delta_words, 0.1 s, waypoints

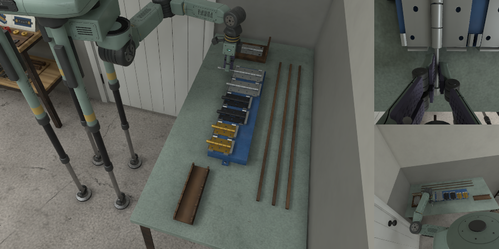R 187 820 1088, -1 100 0, -30 0 -95, 5. Base. Camera 869, 0 75 67, 100 0 0

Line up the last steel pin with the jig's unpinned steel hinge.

R right 2 near 1 tipaway 0 close 5 B500500500
